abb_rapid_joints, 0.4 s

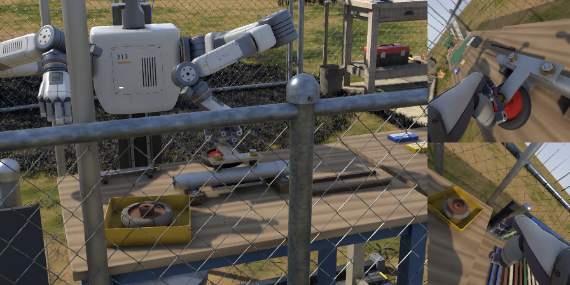R joints 99 47 -80 101 -111 82 -127, 609 -205 223, 0 0 -100, 100 0 0, 45, tips 15 17 124, 24 76 126, 6 77 125, -10 40 66, -21 39 59. L joints 113 36 -116 119 84 -103 153, 465 212 101, 0 -1 -100, -27 -96 1, 10, tips 17 -28 106, 18 -65 107, 6 -43 74, -10 -40 66, -22 -39 60. Torso joints 594. Base. Camera 2090 -86 651, -94 16 -31, 17 98 -2
T_ROB_R: MoveAbsJ [98.7,47.4,-80.4,100.9,-110.9,82.5,-126.6], vmax, fine, tool0;
T_ROB_R: g_MoveTo 44.6;
T_ROB_R: Set_thumb [14.7,16.8,124.1];
T_ROB_R: Set_index [23.7,76.2,125.6];
T_ROB_R: Set_middle [6.2,76.7,124.9];
T_ROB_R: Set_ring [-9.8,40.0,65.9];
T_ROB_R: Set_little [-21.3,38.8,59.3];
T_ROB_L: MoveAbsJ [113.4,35.6,-116.4,119.4,84.2,-103.1,152.7], vmax, fine, tool0;
T_ROB_L: g_MoveTo 10.5;
T_ROB_L: Set_thumb [17.2,-28.5,106.3];
T_ROB_L: Set_index [17.5,-65.0,107.3];
T_ROB_L: Set_middle [5.8,-43.0,73.9];
T_ROB_L: Set_ring [-10.1,-40.2,65.7];
T_ROB_L: Set_little [-21.8,-38.7,59.6];
Set_torso [593.7];
Set_base [0.0,0.0,0.0];

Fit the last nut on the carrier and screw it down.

T_ROB_R: MoveAbsJ [98.6,47.5,-80.4,100.8,-110.9,82.3,-126.6], vmax, fine, tool0;
T_ROB_R: g_MoveTo 44.5;
T_ROB_R: Set_thumb [14.8,16.9,124.2];
T_ROB_R: Set_middle [6.3,76.6,124.9];
T_ROB_R: Set_ring [-9.8,40.1,65.2];
T_ROB_R: Set_little [-21.0,38.9,58.5];
T_ROB_L: MoveAbsJ [115.8,31.9,-119.9,115.0,92.0,-102.5,160.9], vmax, fine, tool0;
T_ROB_L: Set_thumb [17.0,-28.4,106.3];
T_ROB_L: Set_index [17.4,-65.0,107.2];
T_ROB_L: Set_middle [5.7,-43.0,74.1];
T_ROB_L: Set_ring [-10.2,-40.2,65.1];
T_ROB_L: Set_little [-21.5,-38.9,59.5];
